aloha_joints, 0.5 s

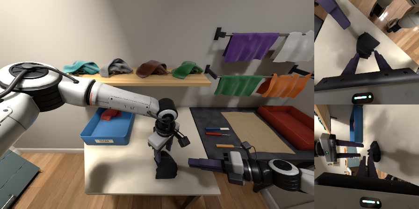R joints 52 84 -92 125 158 -19 164, 350 -144 120, 30 85 -43, -15 -40 -90, 7. L joints 101 5 -111 95 -80 69 -48, 397 -29 107, 0 0 -100, -72 69 0, 60. Torso joints 394. Base. Head 0 38. Camera 156 0 576, 79 0 -61, 0 -100 0
[1.755, 0.093, -1.939, 1.652, -1.400, 1.209, -0.840, 0.47, 0.901, 1.466, -1.604, 2.188, 2.750, -0.336, 2.857, 0.06, 0.394, 0.000, 0.000, 0.000, -0.002, 0.659]

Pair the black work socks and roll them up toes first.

[1.720, 0.131, -1.944, 1.646, -1.435, 1.209, -1.173, 0.47, 0.901, 1.466, -1.604, 2.188, 2.750, -0.336, 2.857, 0.07, 0.394, 0.000, 0.000, 0.000, -0.003, 0.659]
